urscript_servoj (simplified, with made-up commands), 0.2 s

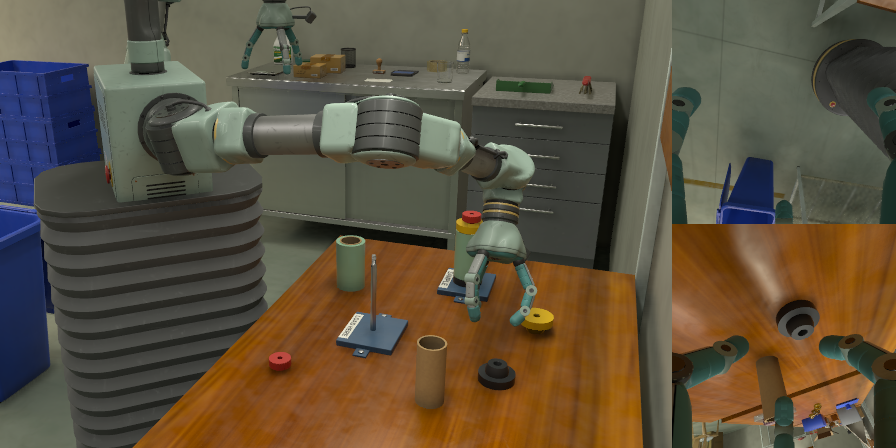R joints 106 51 -130 79 -128 116 -99, 458 -520 91, -34 -42 -84, -2 -89 45, 67, tips 0 -42 147, 36 21 146, -36 21 147. L joints -11 135 25 104 -78 105 -95, 382 354 375, 0 0 -100, 0 -100 0, 142, tips 0 82 147, 71 -41 147, -71 -41 147. Torso joints 366. Base. Camera -135 -1364 635, 34 87 -36, 93 -37 -1
right: servoj([1.8440, 0.8863, -2.2642, 1.3703, -2.2343, 2.0246, -1.7342])
right: rq_move(134)
right: set_thumb([0.000, -0.042, 0.147])
right: set_index([0.036, 0.021, 0.146])
right: set_middle([-0.036, 0.021, 0.147])
left: servoj([-0.1998, 2.3634, 0.4345, 1.8113, -1.3615, 1.8240, -1.6667])
left: rq_move(0)
left: set_thumb([0.000, 0.082, 0.147])
left: set_index([0.071, -0.041, 0.147])
left: set_middle([-0.071, -0.041, 0.147])
set_torso([0.366])
set_base([0.000, 0.000, 0.0000])

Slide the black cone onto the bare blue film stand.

right: servoj([1.8519, 0.9223, -2.2755, 1.3840, -2.2463, 2.0105, -1.7430])
set_base([0.000, 0.000, 0.0001])
